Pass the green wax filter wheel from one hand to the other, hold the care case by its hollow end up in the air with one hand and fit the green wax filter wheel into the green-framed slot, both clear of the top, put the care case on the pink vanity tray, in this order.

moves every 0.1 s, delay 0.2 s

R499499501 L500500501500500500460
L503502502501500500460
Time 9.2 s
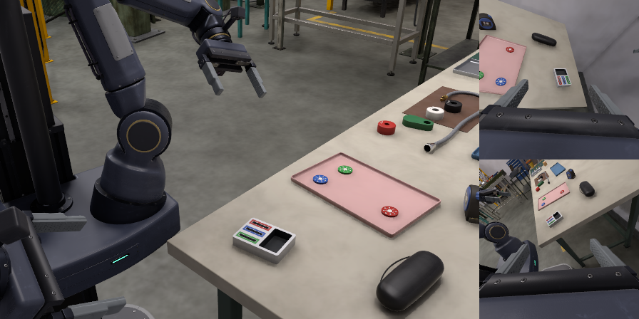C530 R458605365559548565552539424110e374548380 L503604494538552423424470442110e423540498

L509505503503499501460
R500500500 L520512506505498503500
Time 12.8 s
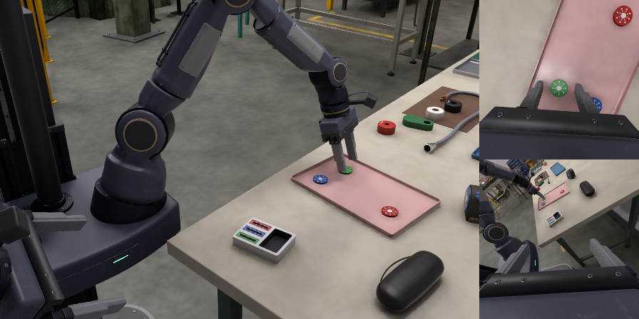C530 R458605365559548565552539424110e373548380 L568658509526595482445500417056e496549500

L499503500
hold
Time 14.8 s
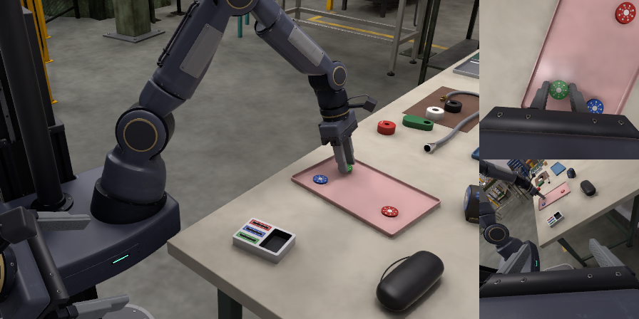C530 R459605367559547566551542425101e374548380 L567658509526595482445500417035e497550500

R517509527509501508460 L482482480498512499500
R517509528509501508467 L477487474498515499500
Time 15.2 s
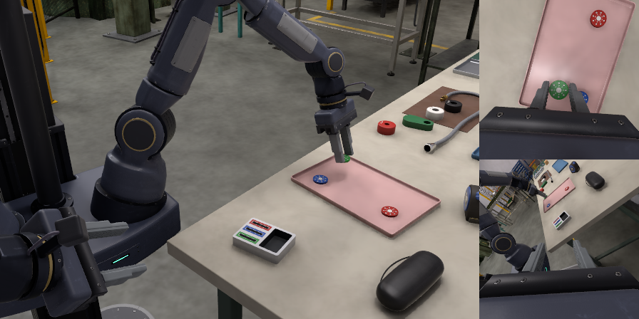C530 R467609377554545571545556430043e379549380 L563649504525594478436499423035e489545501

R518510528509501509500 L473491470497519499500
R517509527509501508500 L473491470497519499500
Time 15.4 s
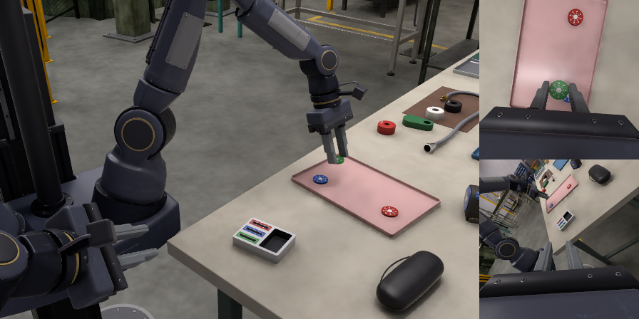C530 R471611383552543574541563434024e383549379 L558647498523594474427498432035e484543501

R518509527510501508500 L473491470497519500500
R518509528510500508500 L472490470498518500500
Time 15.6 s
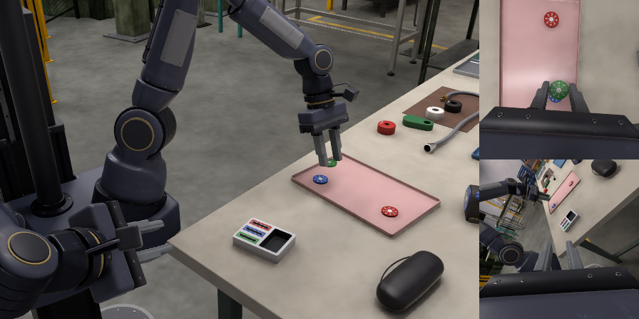C530 R475614389550542576536570438024e387550379 L552645491519593469418498442035e480541502

R518509527509501508500 L473490470498518499500
R517509527509501508500 L473491471497518499500
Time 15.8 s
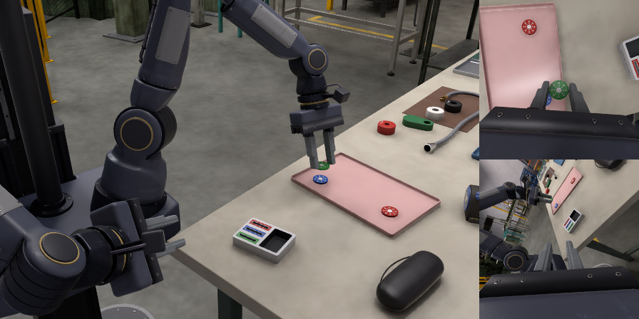C530 R479616395548539579531577444024e391552378 L546643485515592465411497455035e476540503

R517509528509501509500 L472491471497518500500
R518509527509501509500 L472491470497518500500
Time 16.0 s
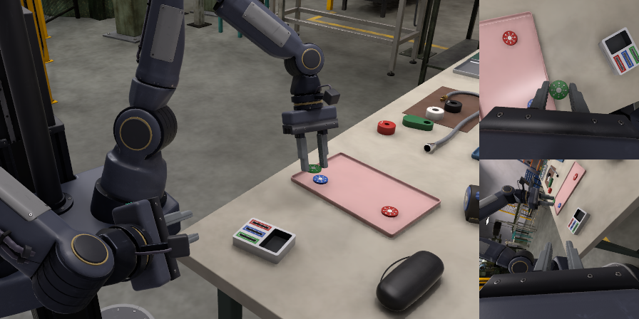C530 R483618401545536581526582449024e396554378 L541641478511592462406497467035e472539504

R517509526509501508500 L473491471497518499500
R517510527509501508500 L472491471497518499500
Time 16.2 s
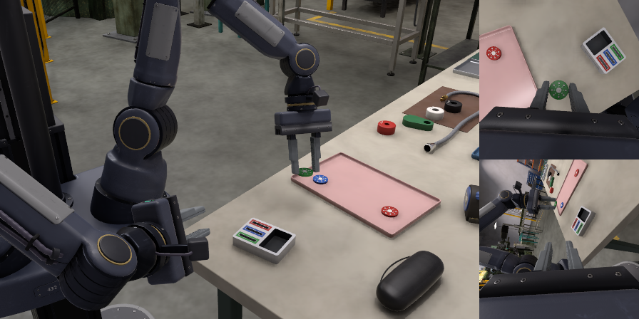C530 R487620407543533584520587455024e401556378 L535640472505591459402497480035e469539505

R517509526509501508500 L473490472498518499500
R518508527509501508500 L472490472498518499500
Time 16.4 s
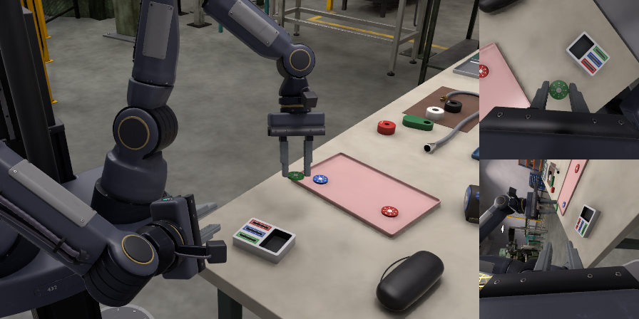C530 R491622413542530586514591461024e406558378 L529638465500590457400497494035e467539506

R518509527509501508500 L473491472497518500500
R517508526509501507500 L474491473497517500500
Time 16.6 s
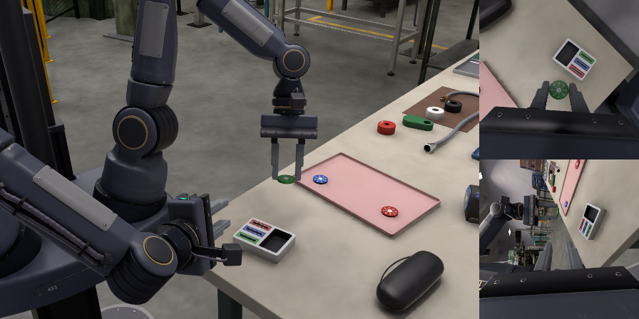C530 R495625418540527588508594468024e411561379 L523636459495589456400498508035e465539507

R515508523508501507500 L476492475498516500500
R511505517506501505500 L481494482498512499500
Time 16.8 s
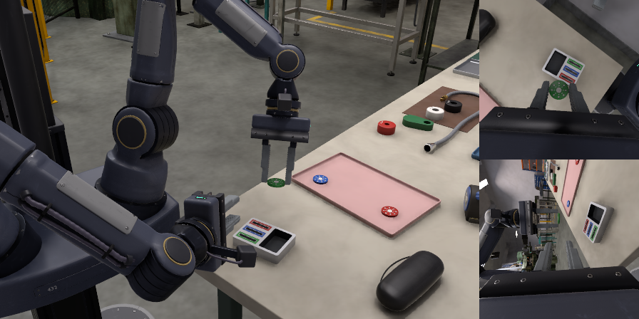C530 R500627424539523589502597474024e416564379 L518634453489589455402499521035e465539508

R506502510504501503500 L488496489498507500500
R502501505 L493497495499503500500
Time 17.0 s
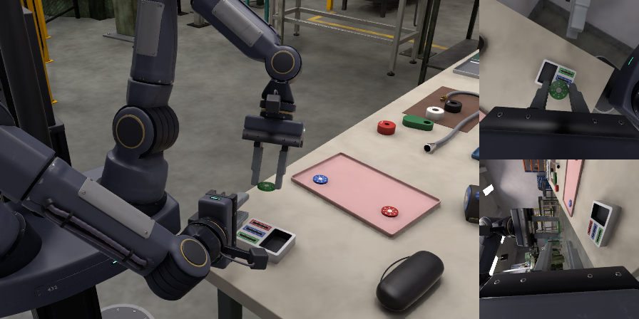C530 R504629429539519590496598481024e420568380 L512633448484588456406499533035e465539508

hold
L499499500
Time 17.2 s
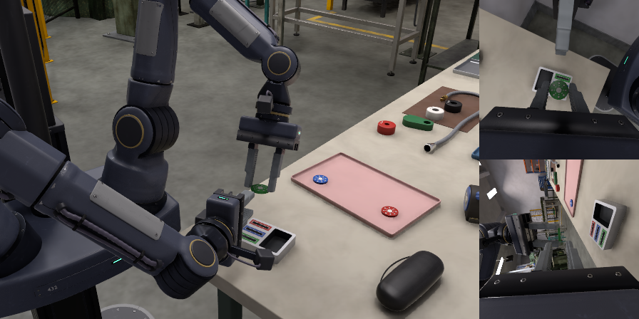C530 R505629432539517591494598484024e422569381 L510632445481587455408500538035e465539508

hold
hold
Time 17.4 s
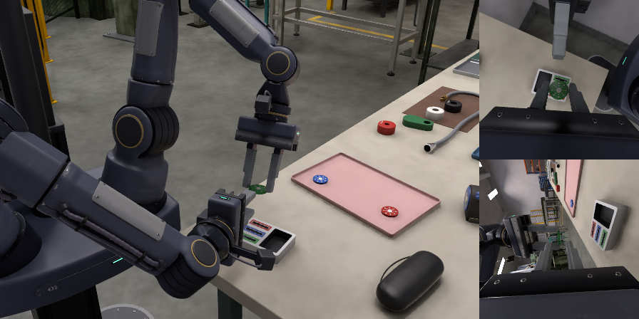C530 R506630432539517591493599484024e422570381 L509632445481587455408500539035e465539508

hold
R500500504
R502500509
R505502516
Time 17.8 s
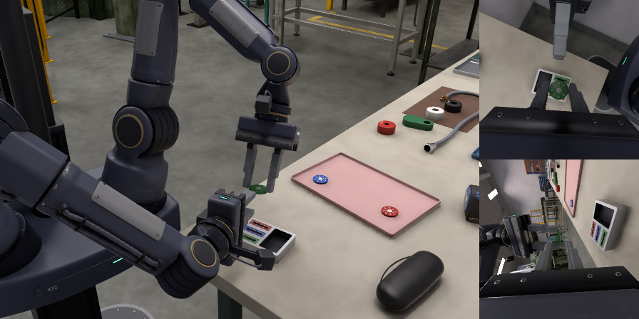C530 R506630432539517590493598484024e422569381 L509632444481587455408500539035e465539508

R506503521
R506502519500500500500
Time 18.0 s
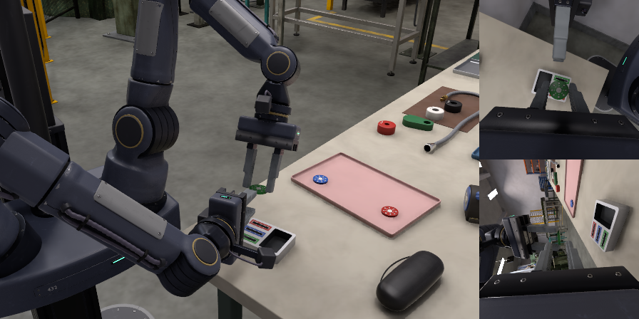C530 R506630434539517590493598484024e423570381 L509632444481587455408500539035e465539508

R505501516
R503501511
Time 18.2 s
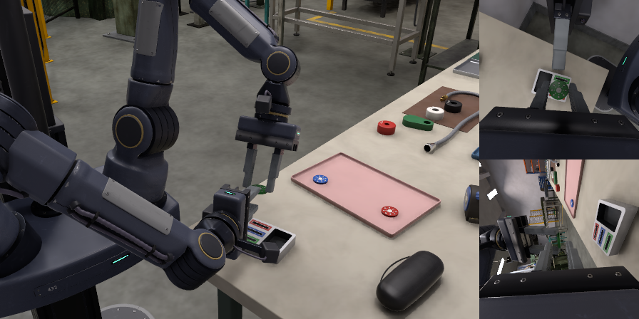C530 R508631438539517591493598484024e425570383 L510632445481587455408500539035e465539508

R501501506
hold
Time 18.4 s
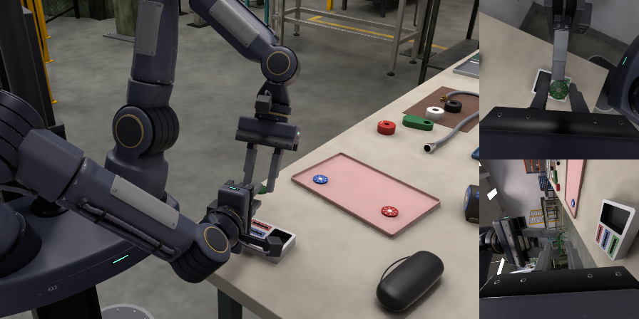C530 R509631442539517591493598484024e426571384 L510632445481587455408500539035e465539508

hold
R499499500500500500476
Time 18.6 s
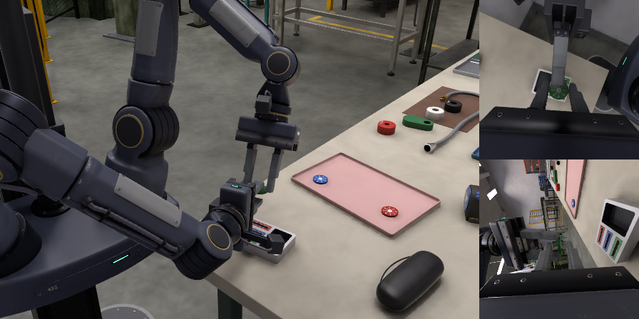C530 R510632443539517591493598484024e427571385 L510632445481587455408500539035e465539508

hold
hold
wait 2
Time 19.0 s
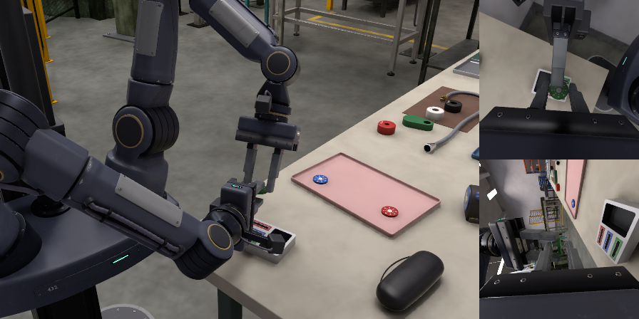C530 R510632443539517591493598484024e427571385 L509632445481587455408500539035e465539508

hold
hold
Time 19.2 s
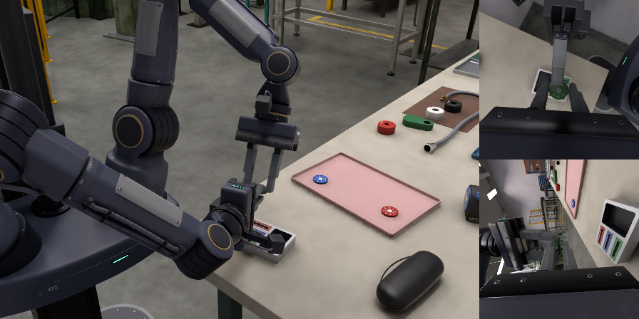C530 R510632443539517591493598484005e427571385 L510632445481587455408500539035e465539508

hold
L499499500500500500515
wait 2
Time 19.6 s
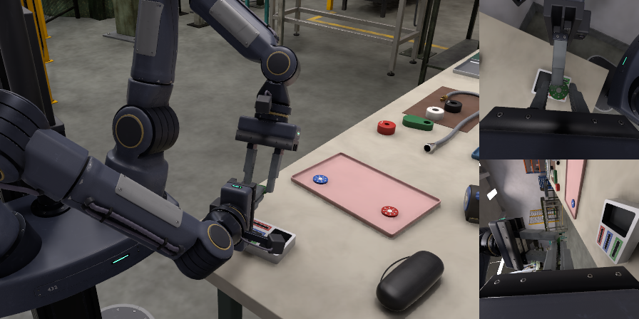C530 R510632443539517591493598484004e427571385 L509632445481587455408500539035e465539508

hold
hold
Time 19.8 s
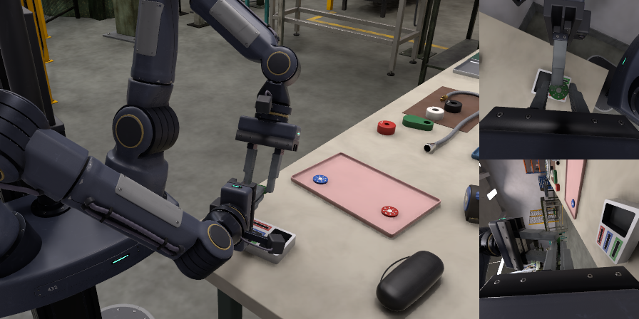C530 R510632443539517591493598484004e427571385 L510632445481587455408500539042e465539508

hold
R498499498 L498499501
R496498495 L499498501
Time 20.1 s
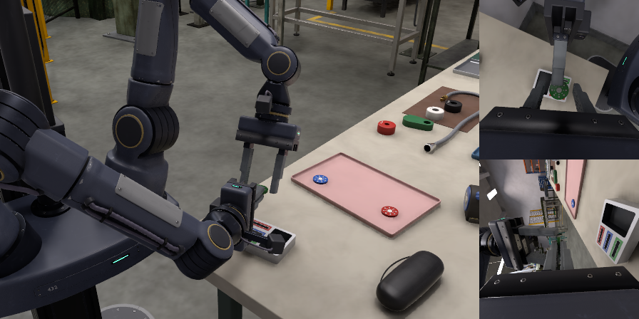C530 R510632443539517591493598484004e427571385 L510632444481587455408500539050e465539508

R493497489 L500496502
R491495481 L500494503
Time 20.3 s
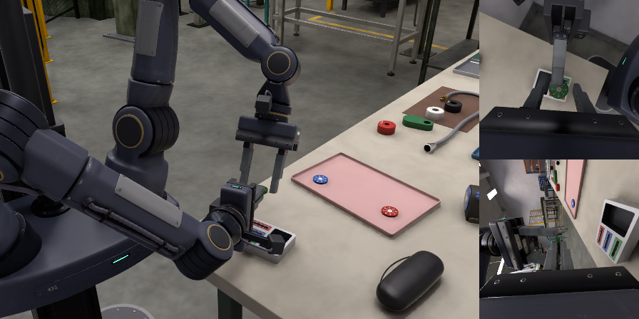C530 R510632443539517591493598484004e427571385 L509632445481587455408500539050e465539508

R490495479497499499500 L502497501501501499500
R491496482493498498500 L505503497502503499500
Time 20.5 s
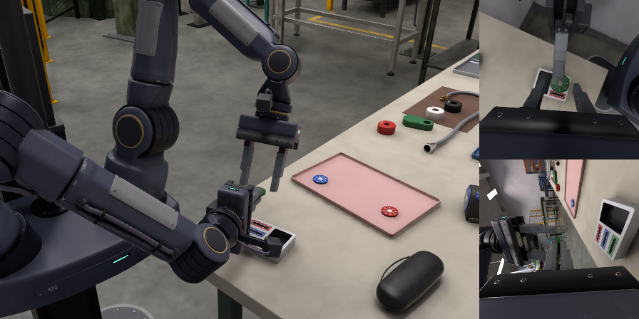C530 R508631440539517591493598484004e426571384 L510631445481587455408500539050e465539508

R494497489490497497500 L509511493503505498486
R497499494486496497500 L512519489504506497500
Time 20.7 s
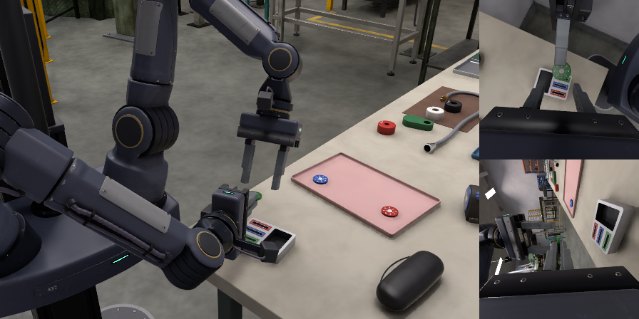C530 R506630435538520590494598481004e424570382 L511630445481588456408500540050e464539508

R499499498484496496500 L513523486504507497500
R499499499483496496500 L513525485505507497500
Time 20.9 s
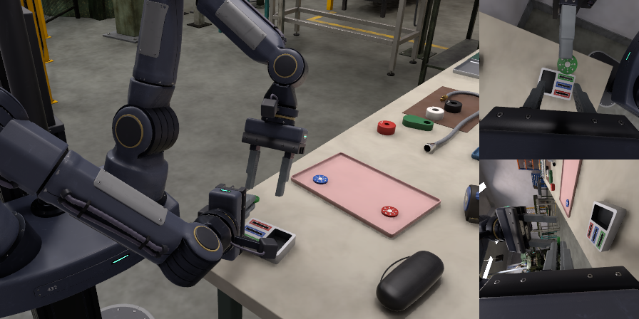C530 R506630433537527589497596473004e422567383 L513634443481589459410500544050e469539506

R499499499483496496500 L514524486505507497500
R499500498484496496500 L513522487504506497500
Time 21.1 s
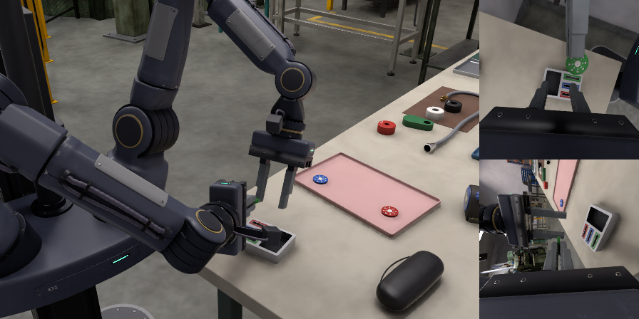C530 R506630433535537586500592461004e421564386 L516639440480591464413500549036e475540502

R499499498487496496500 L510518489503505498500
R499499499491497497500 L506513492502504498500
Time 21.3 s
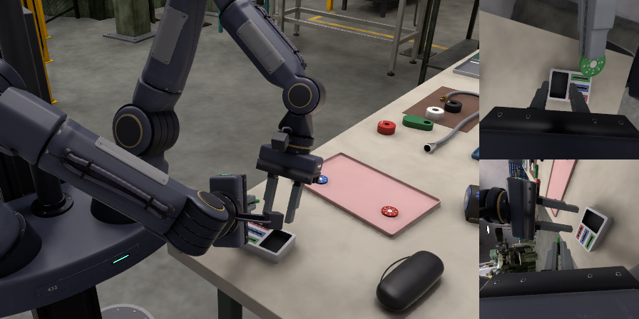C530 R506630432533546582504586450004e420561390 L520645437480593468415500553036e483542498

R499499500495499499500 L503506496
L500501499
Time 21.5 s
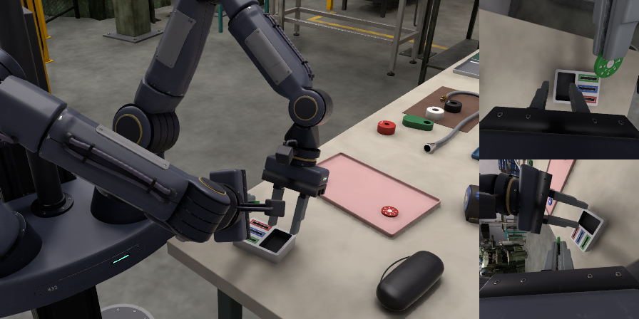C530 R506630432532553579508581442004e420559392 L522649435480594471417500556036e488544494

L499500500501500500500
hold
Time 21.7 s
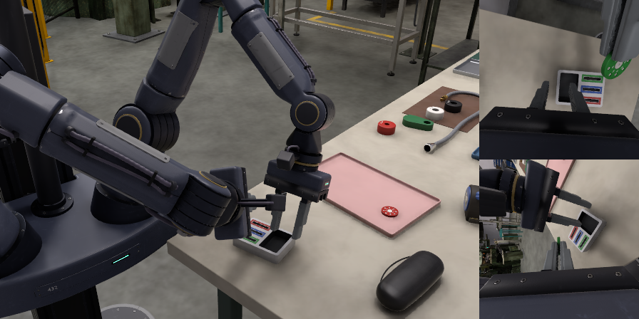C530 R506630432532555577508580440004e420558394 L522650434480594471418500557036e490544493

L499499501500500500500
hold
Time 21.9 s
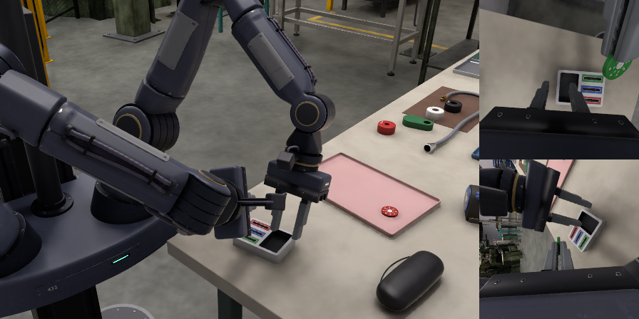C530 R506630432532555577508580440004e420558394 L522650434480594472418500557036e490544492

hold
L499503500
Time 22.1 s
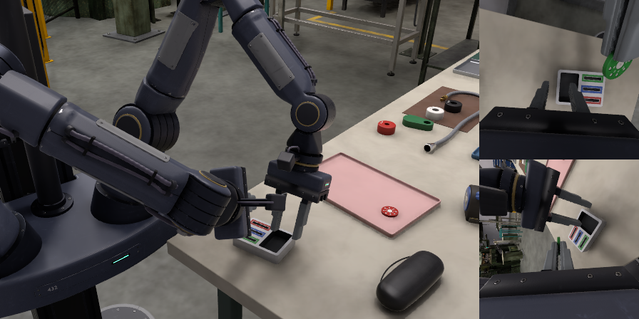C530 R506630432532555577508580440004e420558394 L522650434480594472418500557036e490544492

L499507500
L499512500
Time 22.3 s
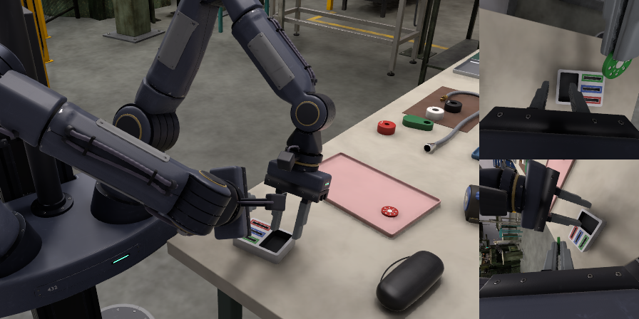C530 R506630432532555577508580440004e420558394 L522650434480594472418500557036e490544492

L500516500500499499500
L500516501
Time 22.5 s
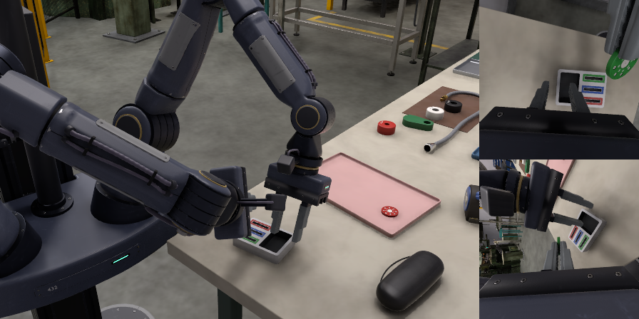C530 R506630432532555577508580440004e420558394 L522652434480594472418500557036e491545492

L499513501
L498508500
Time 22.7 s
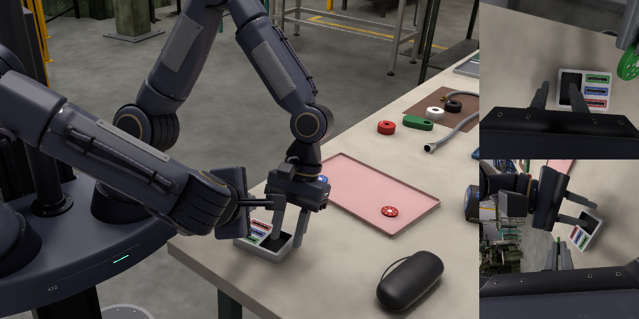C530 R506630432532555577508580440004e420558394 L523656434481594472417500556036e493546491

L498505500
hold
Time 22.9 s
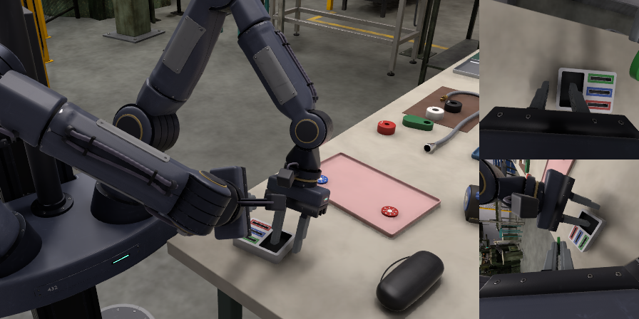C530 R506630432532555577508580440004e420558394 L523659434481594472417500556036e494547490

hold
L499499500500500500464
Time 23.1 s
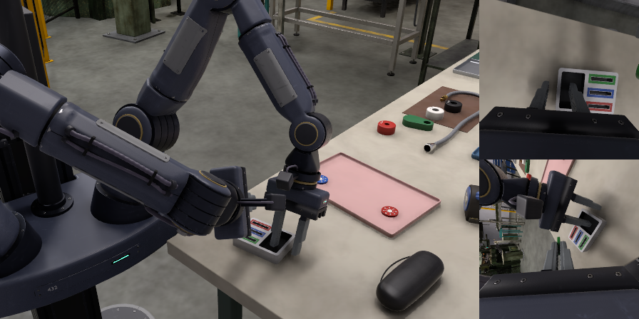C530 R506630432532555577508580440004e420558394 L523660434481594472417500556036e495547489

hold
hold
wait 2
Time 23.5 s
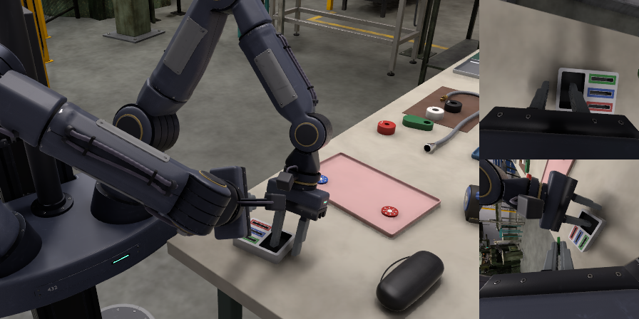C530 R506630432532555577508580440004e420558394 L523660434481594472417500556036e495547489

hold
hold
